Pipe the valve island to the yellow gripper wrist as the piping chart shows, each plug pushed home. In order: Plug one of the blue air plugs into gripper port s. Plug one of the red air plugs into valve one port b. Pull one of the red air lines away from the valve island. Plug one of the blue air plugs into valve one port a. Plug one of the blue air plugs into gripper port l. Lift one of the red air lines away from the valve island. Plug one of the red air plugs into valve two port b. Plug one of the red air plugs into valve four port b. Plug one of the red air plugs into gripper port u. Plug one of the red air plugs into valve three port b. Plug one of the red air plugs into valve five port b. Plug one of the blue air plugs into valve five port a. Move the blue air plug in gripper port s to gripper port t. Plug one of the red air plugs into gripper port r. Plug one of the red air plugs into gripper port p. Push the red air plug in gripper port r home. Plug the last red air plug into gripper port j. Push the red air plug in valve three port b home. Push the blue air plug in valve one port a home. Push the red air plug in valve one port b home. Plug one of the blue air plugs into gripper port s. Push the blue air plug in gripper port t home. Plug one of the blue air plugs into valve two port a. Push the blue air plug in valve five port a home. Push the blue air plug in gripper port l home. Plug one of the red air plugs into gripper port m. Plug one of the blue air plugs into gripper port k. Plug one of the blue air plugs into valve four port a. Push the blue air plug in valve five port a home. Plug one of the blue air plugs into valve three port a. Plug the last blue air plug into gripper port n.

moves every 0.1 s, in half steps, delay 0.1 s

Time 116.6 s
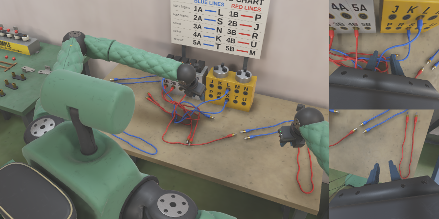C540 R605727464498591542600500503027e622694317 L535742550534587537573500432035e397674568

L588522386498540501500e608516495
L587522388500540500500e607516492
L587520388499540498500e605516488
L574526403499536498500e593522485
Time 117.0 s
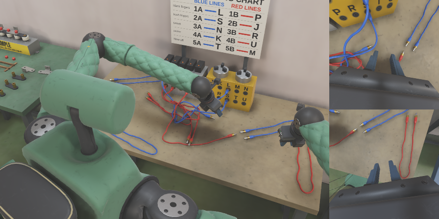C540 R605727464499591542600500503027e622694317 L554748527542587525550500414035e419676566

Re503504507 L558530422500528500500
L533540453500518500500
L511542481
L498532496
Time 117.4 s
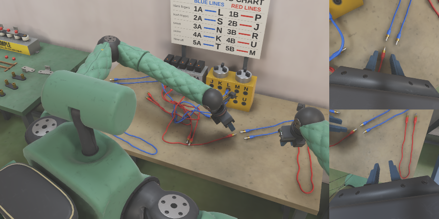C540 R605727464499591542600500503027e622694317 L563756516545587519538500407035e429680564

L497510499
hold
L497498499
hold
